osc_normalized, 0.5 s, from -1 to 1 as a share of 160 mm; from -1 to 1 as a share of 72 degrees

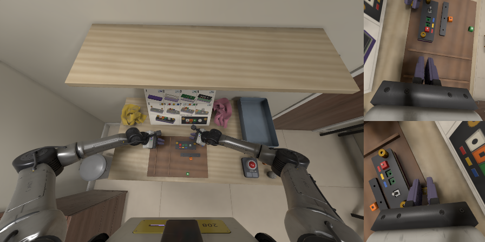R 413 -74 33, 21 62 -76, 95 -32 0, 15. L 363 128 99, -3 -67 -74, -100 3 0, 7. Base. Head 0 69. Camera 216 0 832, 36 0 -93, 0 -100 0

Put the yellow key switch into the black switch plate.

[-0.014, 0.013, 0.215, 0.001, 0.001, 0.008, 0.80, 0.000, 0.000, 0.000, 0.000, 0.000, 0.000, 0.82, 0.000, 0.000, 0.000, 0.000, 0.000]
